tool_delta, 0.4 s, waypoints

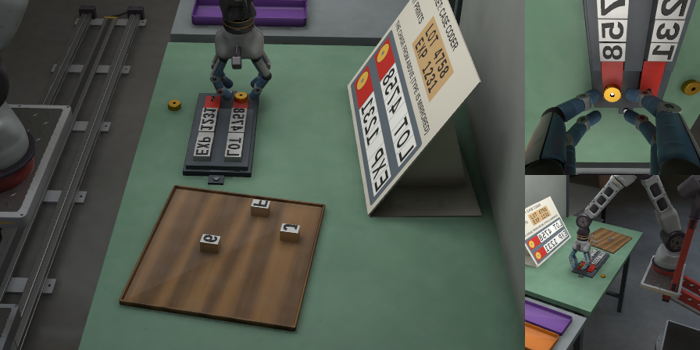R -47 885 1457, 1 99 14, -100 1 2, 35, tips 18 -25 146, 18 25 147, -18 25 147, -18 -26 147. Camera 927, 0 60 80, 100 1 0

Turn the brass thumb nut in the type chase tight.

R499500500500500503473t500512500i500487500m500488500r500512500
